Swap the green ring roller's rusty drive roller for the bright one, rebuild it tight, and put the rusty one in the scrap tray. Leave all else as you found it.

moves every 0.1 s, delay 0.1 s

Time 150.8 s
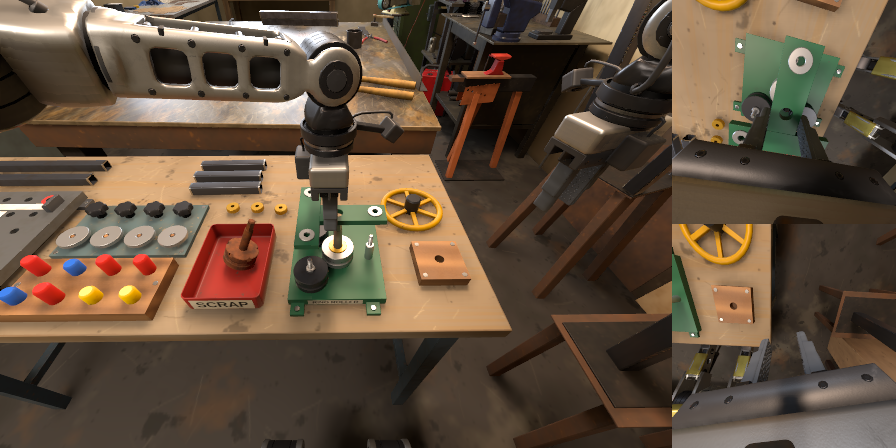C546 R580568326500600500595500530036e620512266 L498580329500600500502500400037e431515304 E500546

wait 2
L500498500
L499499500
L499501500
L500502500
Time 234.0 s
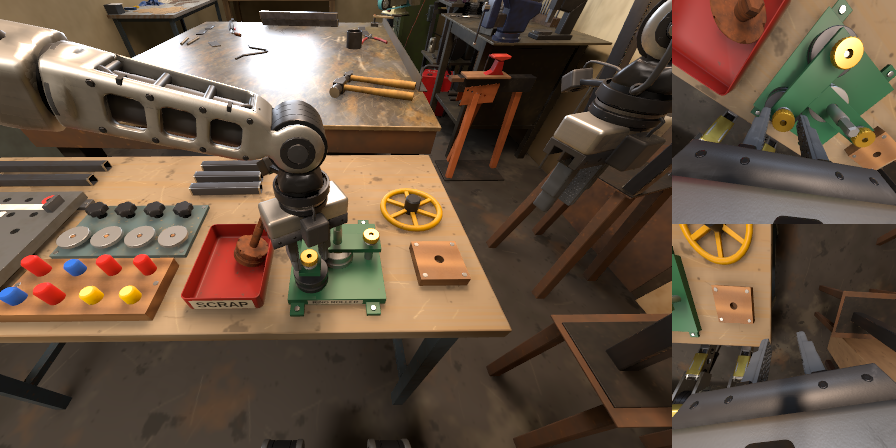C546 R580568327500600500595500530036e620512266 L489592317500600500576500565038e423513301 E500546

L500500500500489500500
L500500500500534500500e498502500
L500500501500556500500
L500500501500560499500
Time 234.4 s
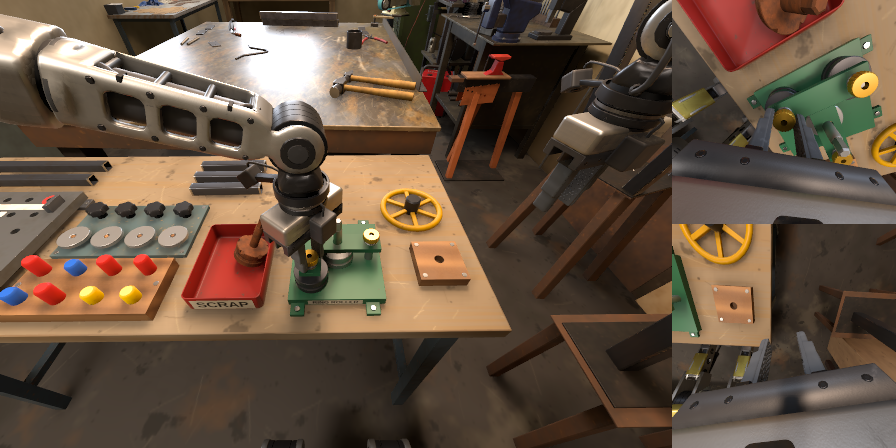C546 R580568327500600500595500530036e620512266 L489592317499600500578500563028e422514301 E500546

L500500501500561499500e498507501
L500500501500561500500
L501500501500561500500e498503500
L501500501500560500500
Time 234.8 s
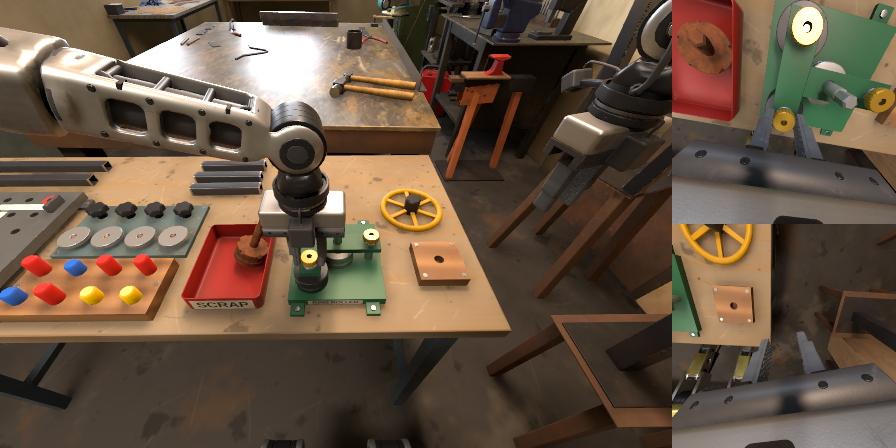C546 R580568327500600500595500530036e620512266 L489592317500600500598500478028e421517302 E500546

L501500501500560499500
L501500501500560499500e496504500
L501500501500561499500
L501500501500561500500
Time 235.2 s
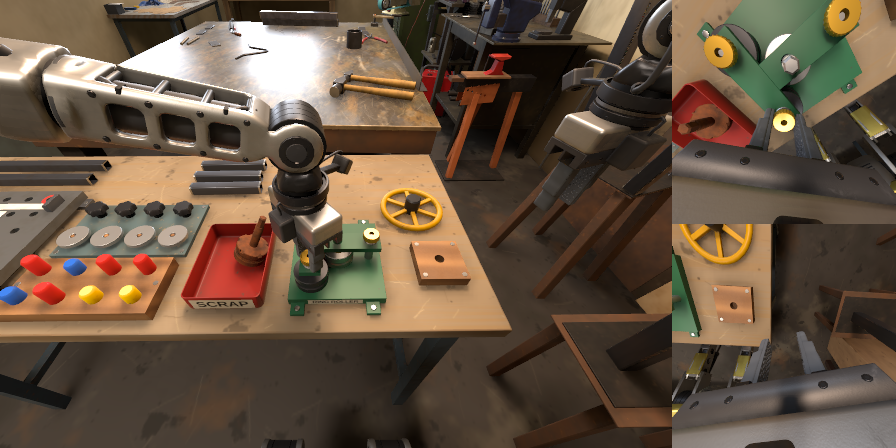C546 R580568327500600500595500530036e620512266 L489592317500600500544500410028e421519302 E500546

L501500500500560500500e498503500
L501500500500560499500
L501500500500561499500
L501500500500561500500e498503500
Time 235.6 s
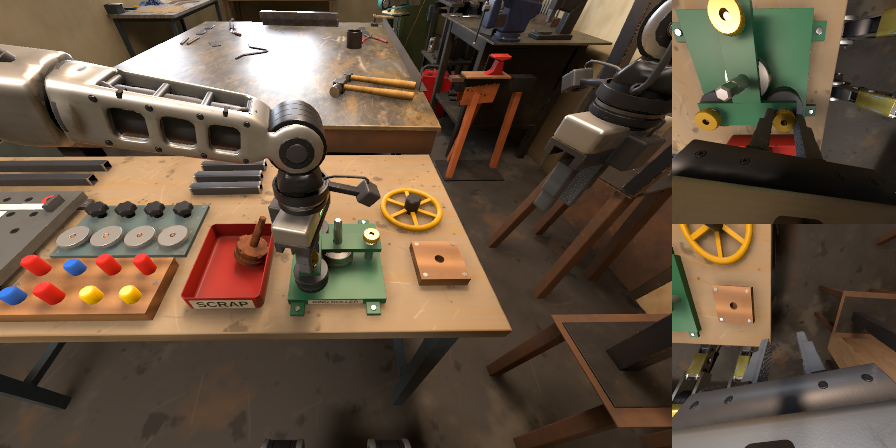C546 R580568326500600500595500530036e620512266 L489592317500600500457500410028e420521302 E500546

L501500500500560500500
L501500500500560500500
L500500500500561500500e498502500
L500500500500561500500
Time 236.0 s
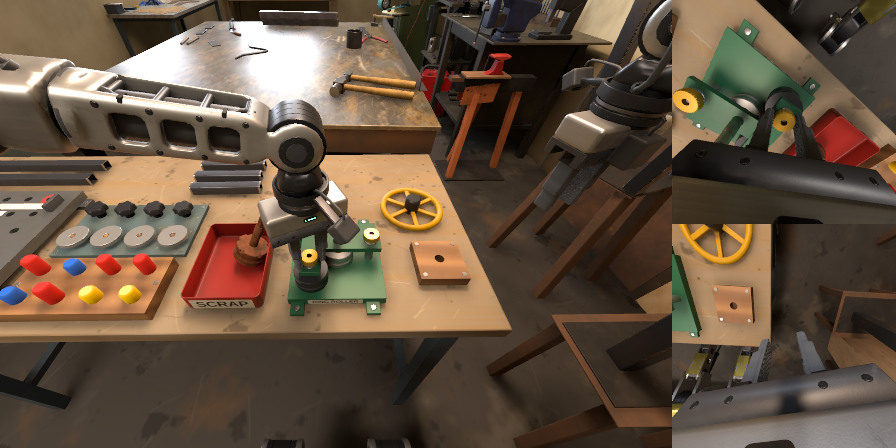C546 R580567327500600500595500530036e620512266 L489592317500600500403500477028e420522302 E500546

L500500500500560500500
L500500500500560500500e499503500
L500500500500561500500
L500500500500553500510
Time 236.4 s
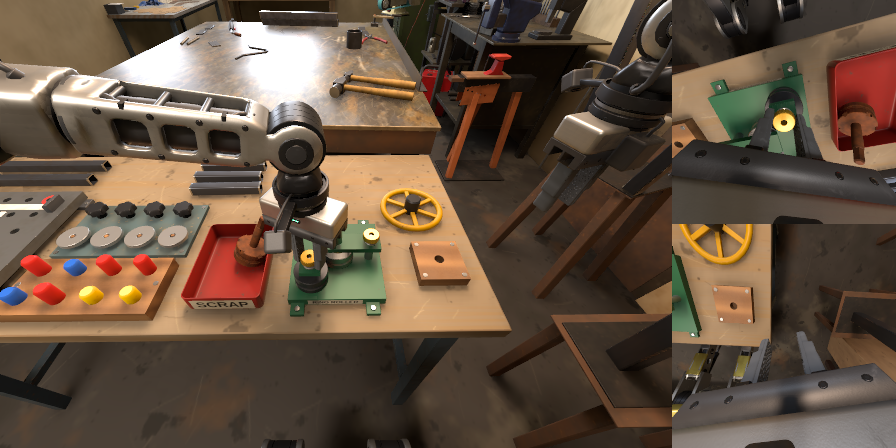C546 R580568326500600500595500530036e620512266 L489592317500600500421500562028e419524302 E500546

L500500500500510500500e500499500
L500500500500465500500
L501500500500444500500
L500501500499440500500e502496500
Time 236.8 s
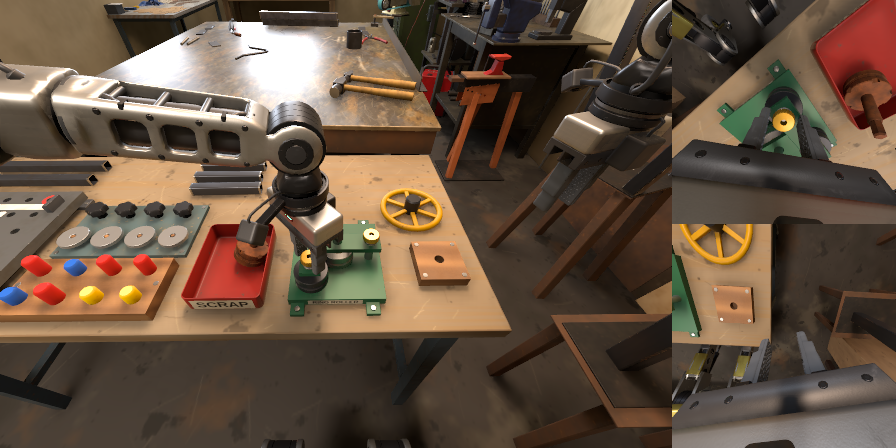C546 R580568327500600500595500530036e620512266 L489592317500600500419500559038e419524302 E500546

L500500500500440500500
L500499500500440500500
L500500500500440500500e501498500
L500500500500439500500
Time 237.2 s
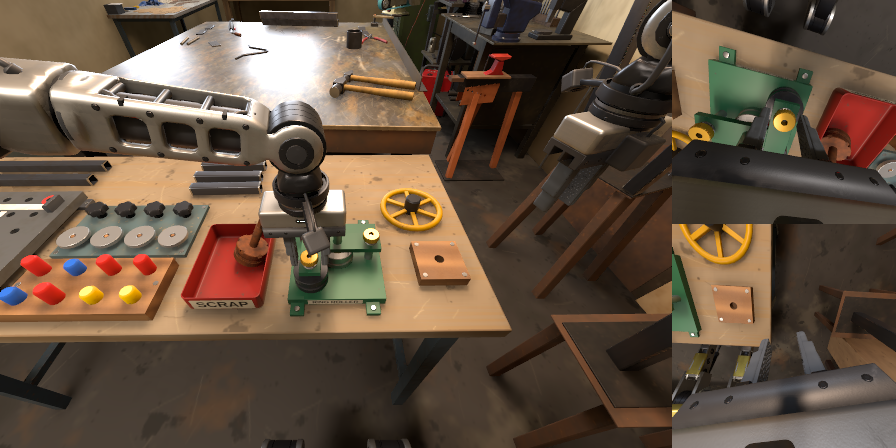C546 R580568326500600500595500530036e620512266 L489592317500600500403500474038e420522302 E500546

L500500500500439500500e502496500
L500500500500440500500
L500500500500440500500e503495500
L500500500500440500500
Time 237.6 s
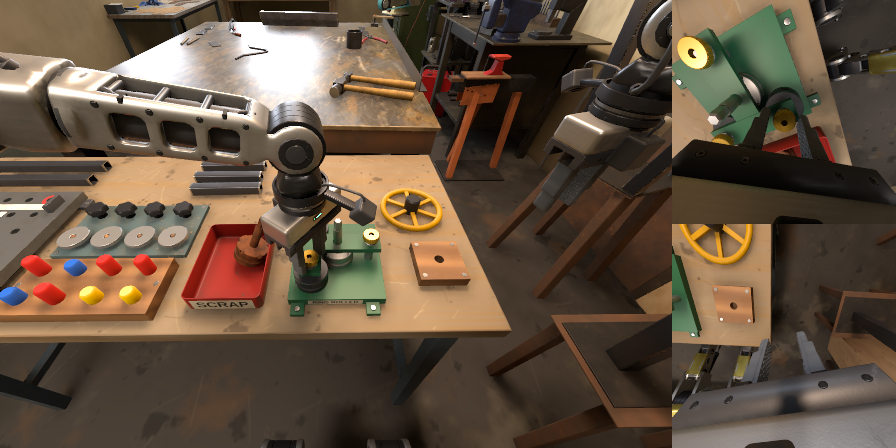C546 R580568327500600500595500530036e620512266 L489592317500600500460500408038e420521302 E500546

L500500500500440500500e500494499
L500500500500440500500
L500500500500439500500
L500500500500439500500e503495500
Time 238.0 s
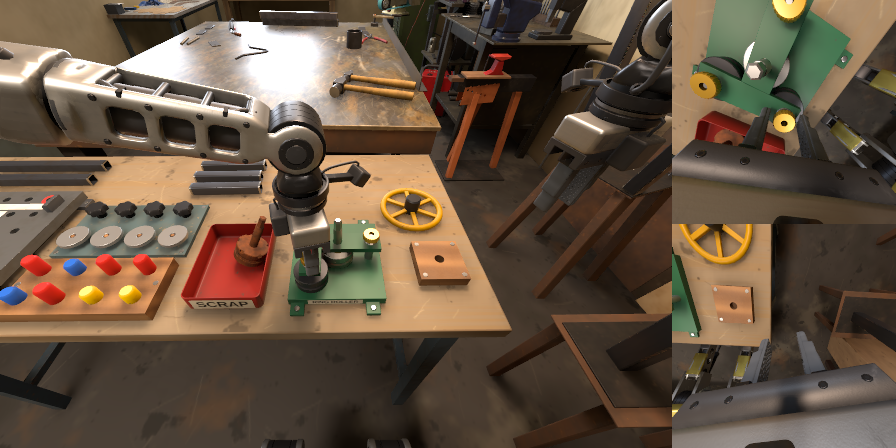C546 R580568326500600500595500530036e620512266 L489592317500600501547501412038e421519302 E500546

L500500500500440500500
L500500500500440500500e501493499
L500500500500440499500
L500499500500440500500
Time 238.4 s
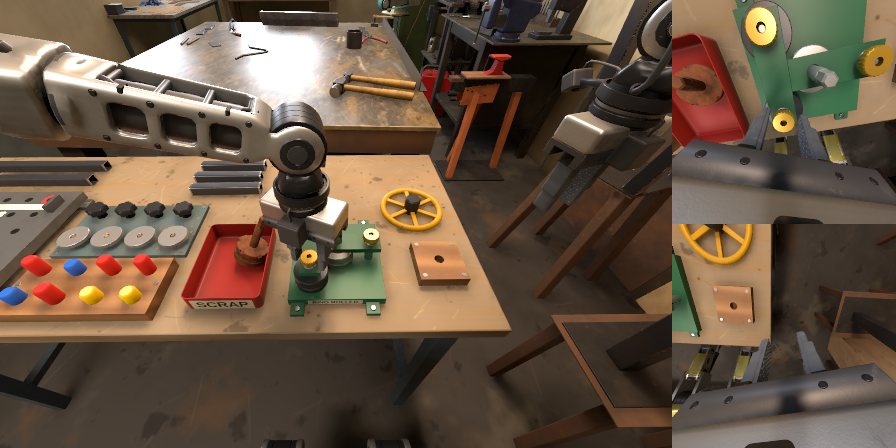C546 R580568327500600500595500530036e620512266 L489592317500600500598500482038e421516302 E500546

L500500500499439500500e502493499
L500500500500439500500
L500500500500440500500
L500500499500444500500e502493499
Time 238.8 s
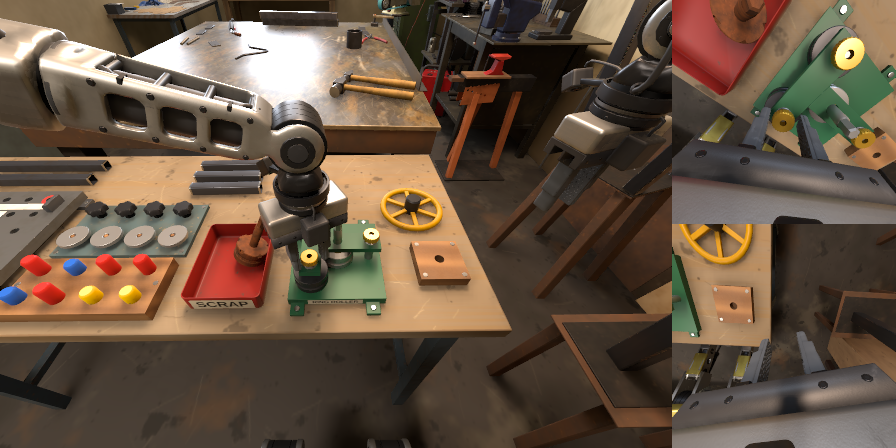C546 R580568326500600500595500530036e620512266 L489592317500600500575500566038e422514301 E500546

L500500500500465500500
L500500500500487500500
hold
L500500500
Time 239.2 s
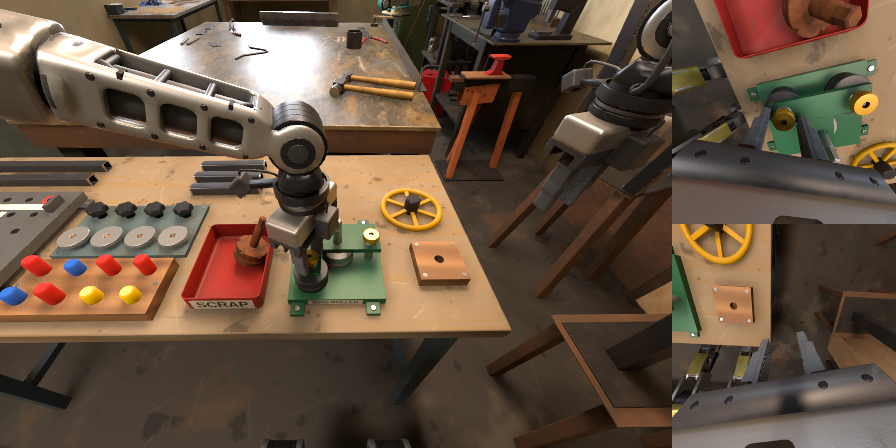C546 R580568327500600500595500530036e620512266 L489592317500600500541500591038e423513301 E500546

L500500500500505500478
L500500500500525500500
L500500501500547500500
L500500501500558500500e498505501
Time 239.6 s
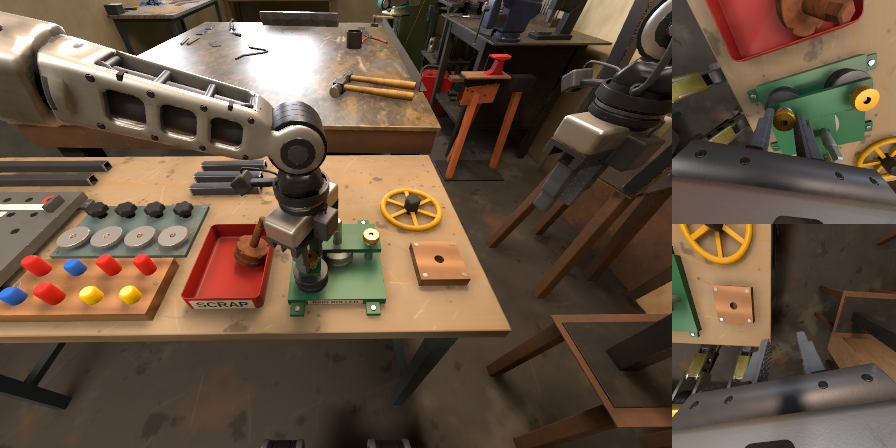C546 R580568327500600500595500530036e620512266 L489592317499600500562501578028e422514301 E500546

L500500501500560499500
L500500501500561499500
L500500501500561500500e497504500
L500500501501560500500
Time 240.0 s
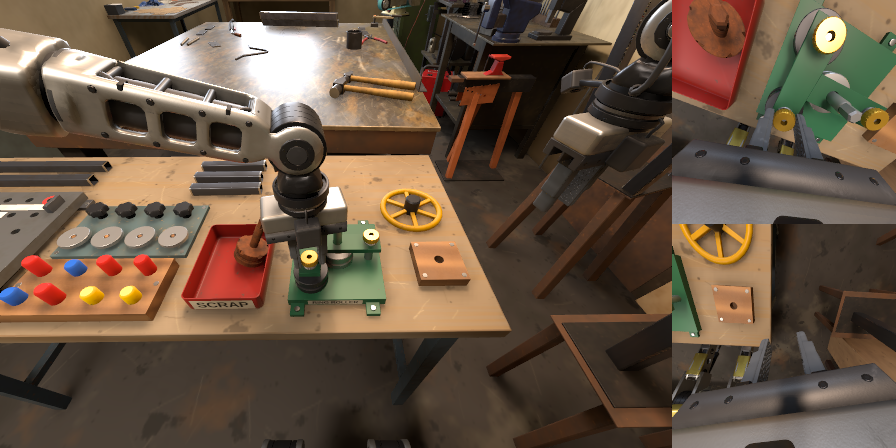C546 R580568327500600500595500530036e620512266 L489593317500600500600500500028e421517302 E500546

L501500501500560499500
L501500501500560499500e497504500
L501500501500561499500
L501500501500561500500
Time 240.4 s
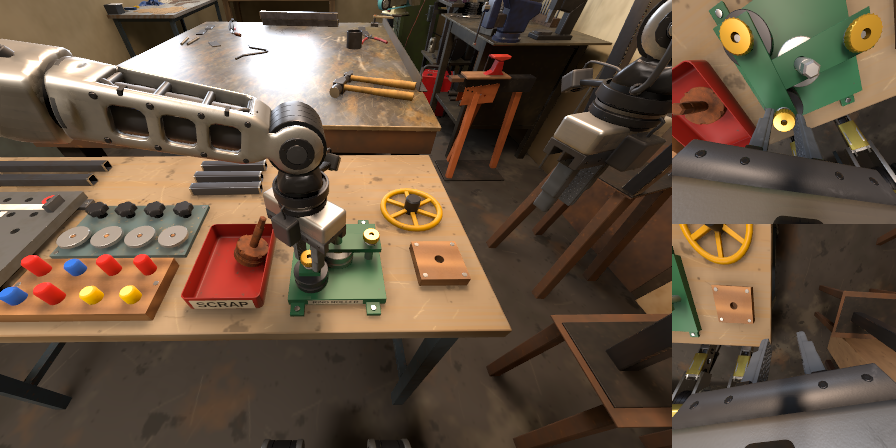C546 R580568327500600500595500530036e620512266 L489592317500600500563500422028e421519302 E500546

L501500501500560499500e498503500
L501500501500560499500
L501500500500560500500
L501500500500561500500e498503500
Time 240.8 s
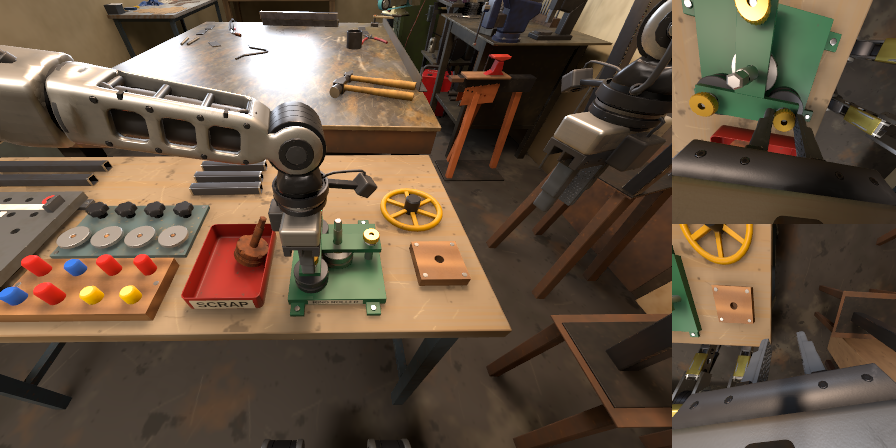C546 R580568327500600500595500530036e620512266 L489592317500600500478500402028e420521302 E500546

L501500500500561499500
L501500500500560499500
L501500500500560500500e499502500
L501500500500561500500
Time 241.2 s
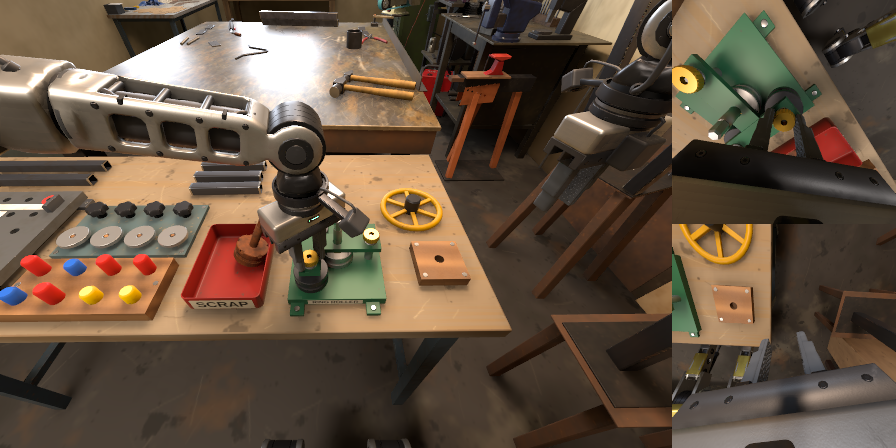C546 R580568326500600500595500530036e620512266 L489592317500600500410500456028e420522302 E500546

L501500500500561500500
L500500500500560500500e498502500
L500500500500560500500
L500500500500561500500
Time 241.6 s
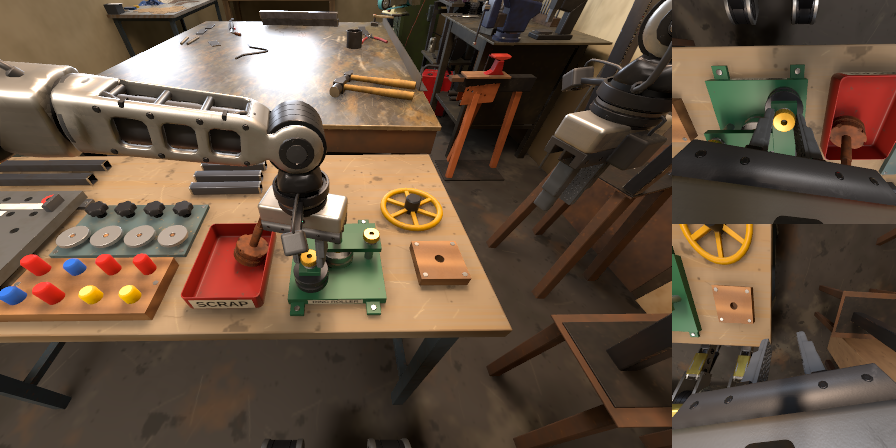C546 R580568327500600500595500530036e620512266 L489593317500600500410500543028e419524302 E500546

L500500500500552500510e499503500
L500500500500511500500
L500500500500466500500e502495500
L500500500500444500500
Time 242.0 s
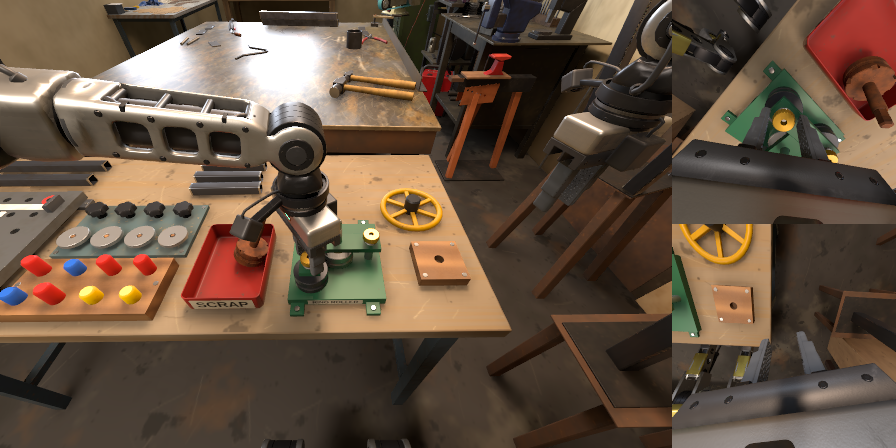C546 R580568326500600500595500530036e620512266 L489592317500600500434500575038e420524302 E500546

L500500500500440500500
L500500500500440500500e501498500
L500500500500439500500
L500500500500439500500e502496500
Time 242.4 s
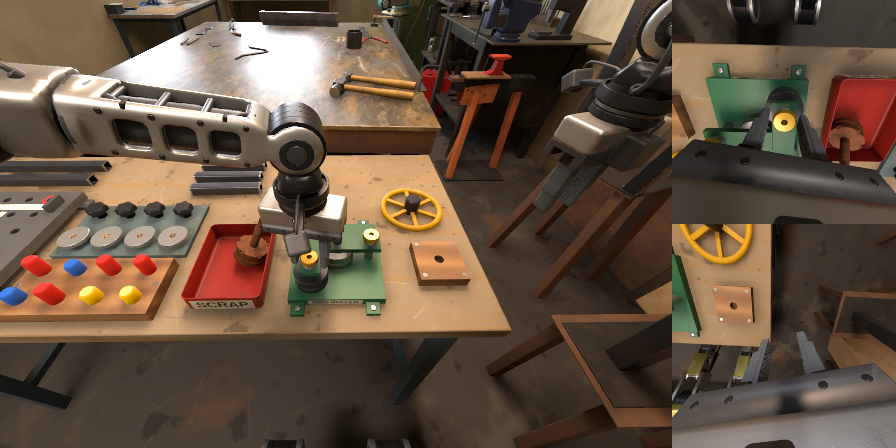C546 R580568327500600500595500530036e620512266 L489592317500600500400500496038e420523302 E500546

L500500500500440500500
L500500500500440500500e502496500
L500500500500440500500
L500500500500440500500e500494499
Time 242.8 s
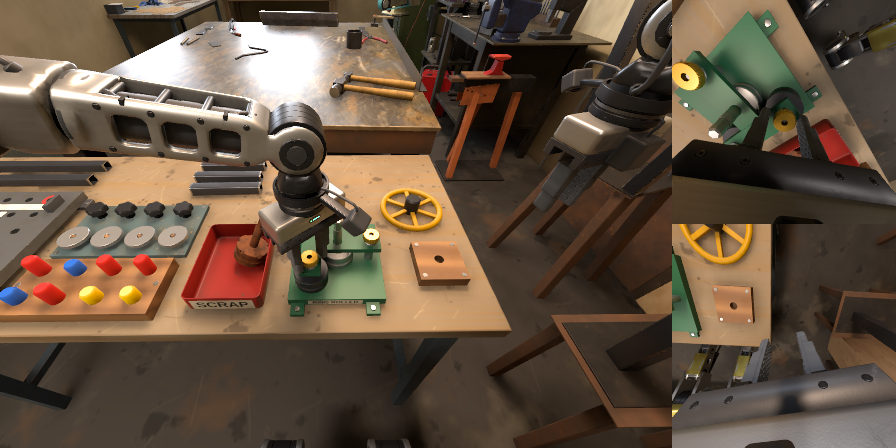C546 R580568327500600500595500530036e620512266 L489593317500600500441500419038e420521302 E500546

L500500500500439500500
L500500500500439500500
L500500500500440500500e501496500
L500500500500440500500
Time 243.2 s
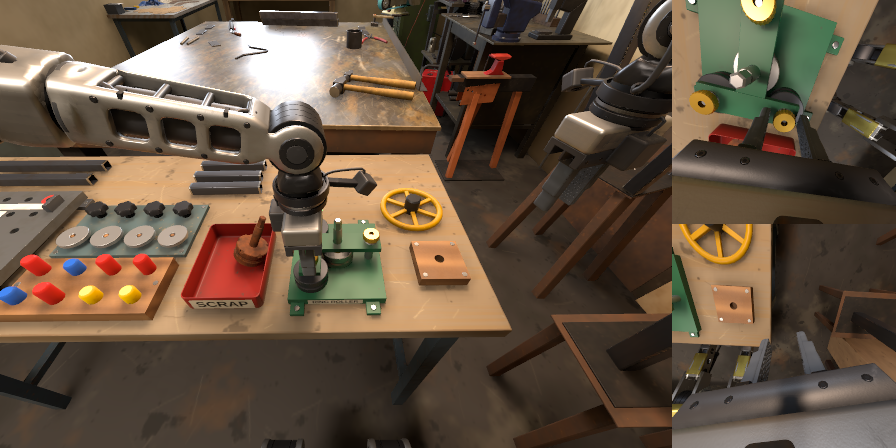C546 R580568327500600500595500530036e620512266 L489592317500600500527500404038e421519302 E500546

L500500500500440500500e501493499
L500500500500440500500
L500500500500440500500
L500500500500439500500e503496500
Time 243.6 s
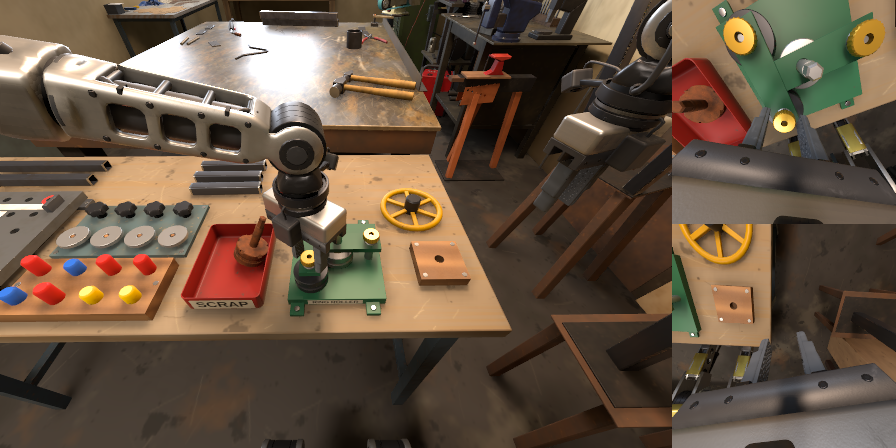C546 R580568326500600500595500530036e620512266 L489592317500600500592500460038e421517302 E500546

L500500500500439500500
L500500500500440500500e502493499
L500500500500440500500
L500500500500440500500
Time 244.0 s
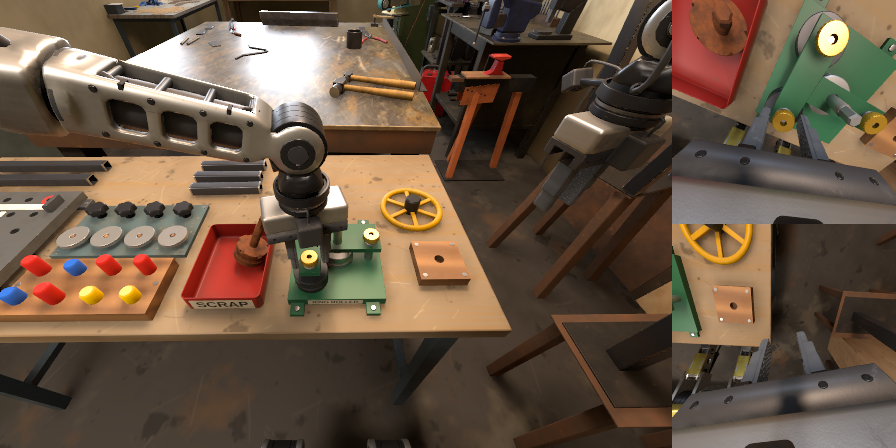C546 R580568327500600500595500530036e620512266 L489593317499600500588501547038e422515301 E500546

L500500500500448500477e502493499
L500500500500489500500
L501500500500534499500
L501500500500556499500
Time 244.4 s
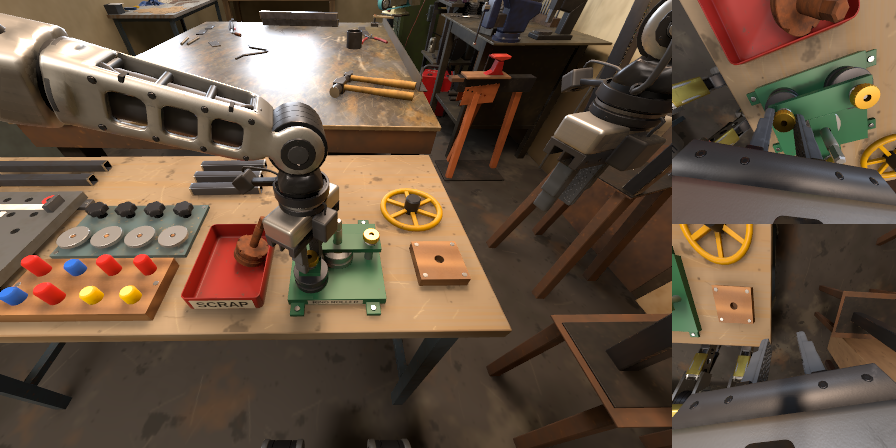C546 R580568327500600500595500530036e620512266 L489593317499600500562501578027e422515301 E500546

L501500500500561500500e499505501
L501500500500561500500
L501500500500561499500
L501500500500561499500e498504500
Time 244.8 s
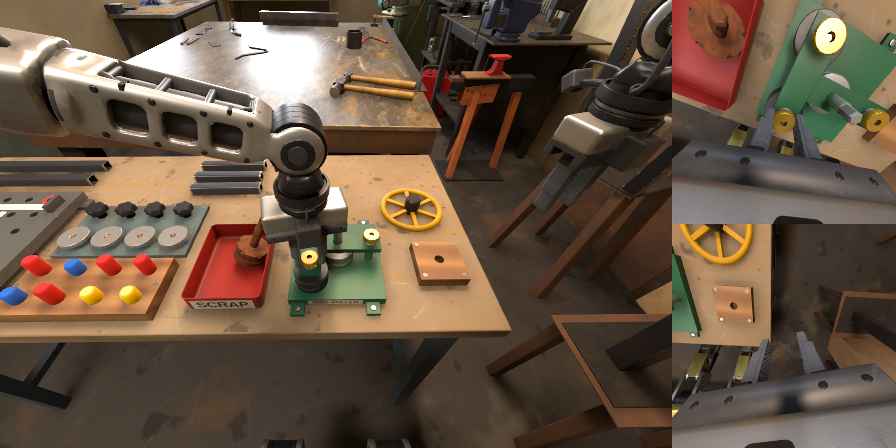C546 R580568327500600500595500530036e620512266 L489593317499600500600501501027e421518302 E500546

L500500500500561499500
L500500500500560499500
L500500500500560499500e497505500
L500500500500560500500
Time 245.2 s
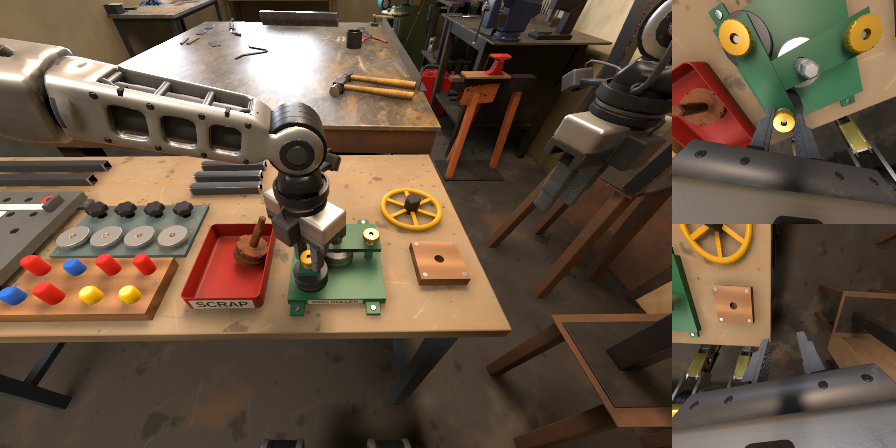C546 R580568326500600500595500530036e620512266 L489593317500600500563500422027e421519302 E500546

L500500500500560500500
L500500500500561500500e498503500
L500500500500561500500
L500500500500560500500
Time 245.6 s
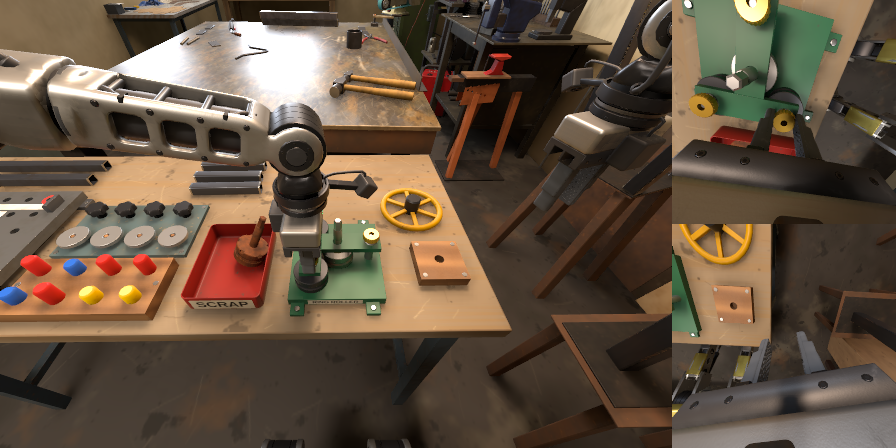C546 R580568327500600500595500530036e620512266 L489593317500600500478500402027e420521302 E500546

L500500500500560500500e499503500
L500500501500561500500
L500500501500561500500
L500500501500560500500e499501500
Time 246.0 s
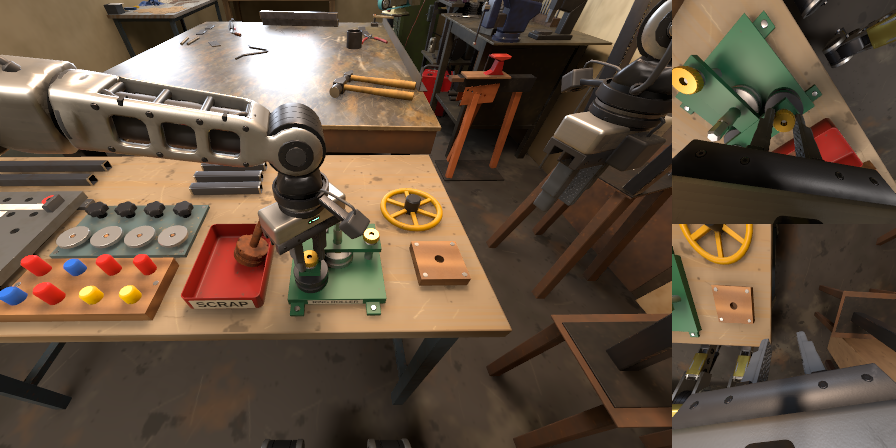C546 R580568327500600500595500530036e620512266 L489593317500600500410500457027e419523302 E500546

L500500501500560500500
L500500501500560500500
L500500501500560500500e500502500
L500500501500561500500
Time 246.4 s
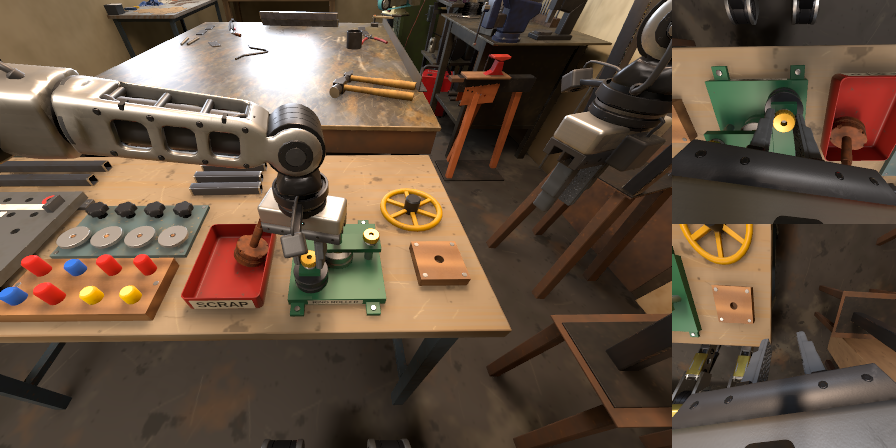C546 R580568327500600500595500530036e620512266 L489593317500600500410500543027e419524302 E500546

L500500501500557500500
L501500501500535500500
L501500501500513500500
hold
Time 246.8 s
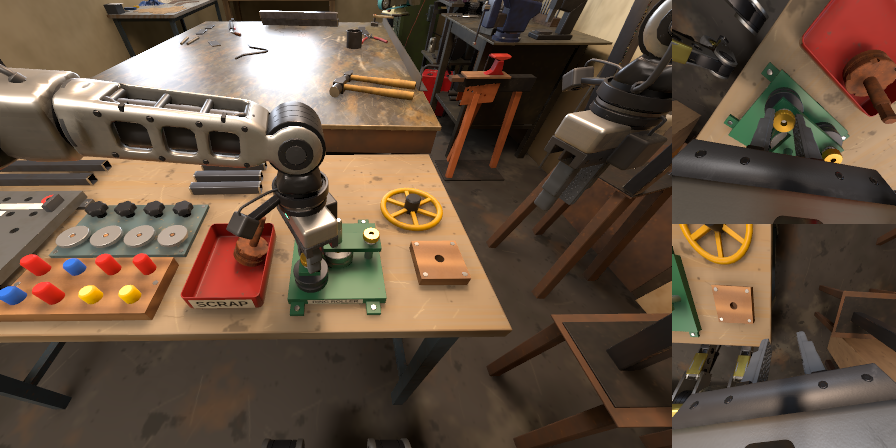C546 R580567327500600500595500530036e620512266 L489592317500600500454500589027e419525302 E500546

hold
L500500500500500500500
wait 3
L500500500500475500511
L501500501500451500500
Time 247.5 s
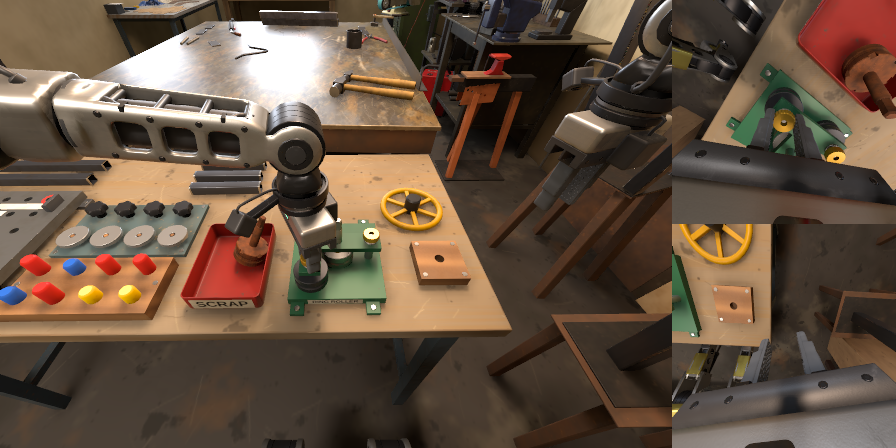C546 R580567327500600500595500530036e620512266 L489592317500600500452500587027e419525302 E500546

L501500501500443500500e501496500
L500500500500442500500
L500500499500442500500
L500500499500442500500e501497500
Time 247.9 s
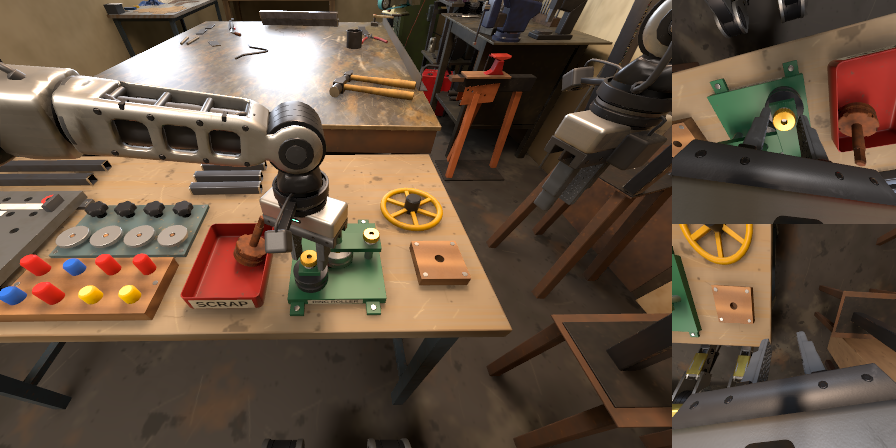C546 R580568327500600500595500530036e620512266 L489592317500600500402500521038e419524302 E500546

L500500500500442500500
L500500500499442500500
L500500500499442500500e502496500
L500500500500442500500
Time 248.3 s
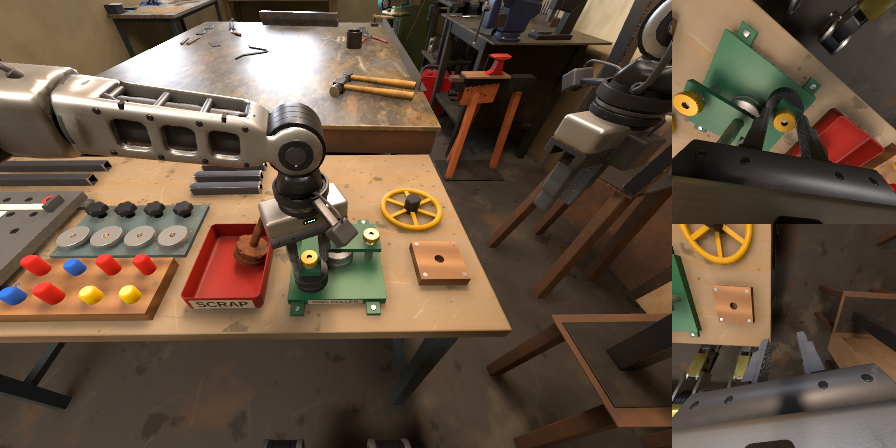C546 R580568327500600500595500530036e620512266 L489593317501600500420500440038e420523302 E500546

L500500500500442500500
L500500500500442500500e502497500
L500500500500442500500
L500500500500442500500e503495500
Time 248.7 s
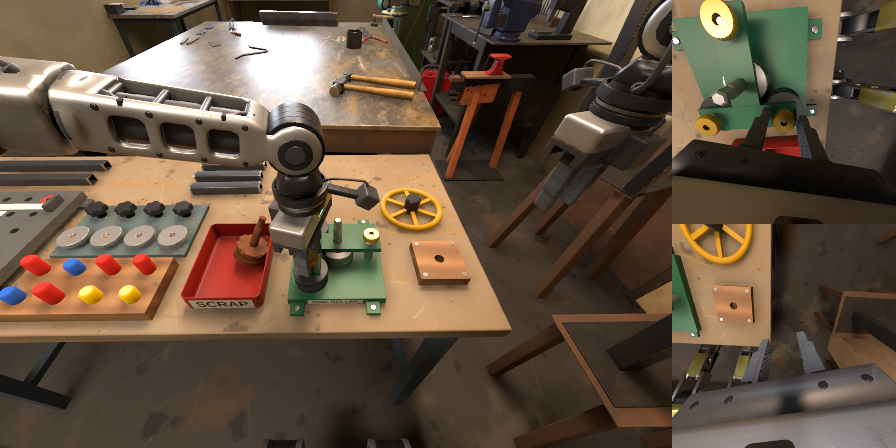C546 R580568326500600500595500530036e620512266 L489592317500600501494501400038e420521302 E500546

L499500500499442500500
L500500500499442500500
L500500500500442500500e503496500
L500500500500442500500
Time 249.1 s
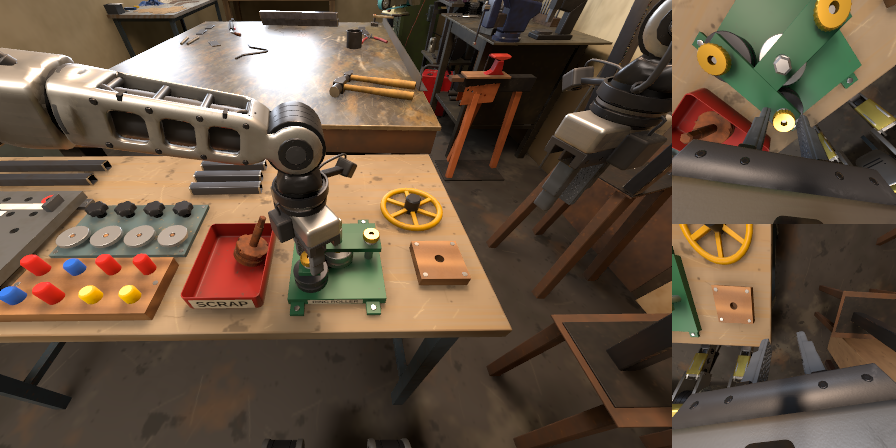C546 R580567327500600500595500530036e620512266 L489593317500600500572500431038e420520302 E500546

L500500500500442500500e501492499
L500500500500442500500
L500499500500442500500
L500500500500442500500
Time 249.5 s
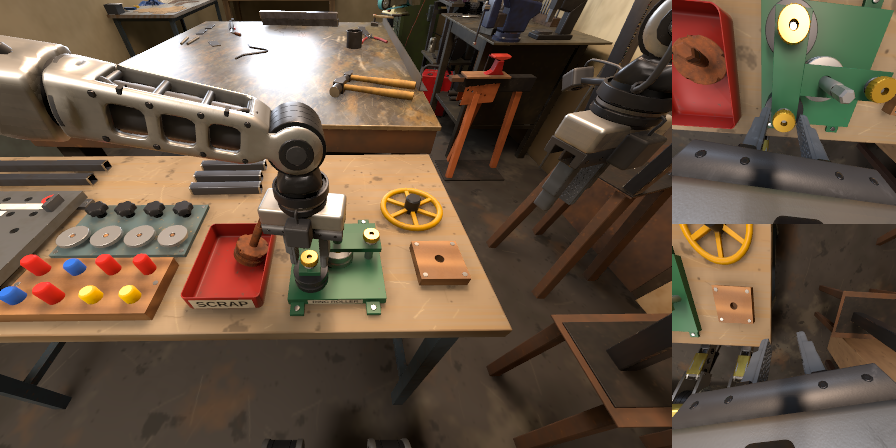C546 R580568327500600500595500530036e620512266 L489592317500600500600500509038e421517302 E500546

L500500500500442500500e502493499
L501500500500442500500
L500500500500442500500
L500500500500449500478e502494499
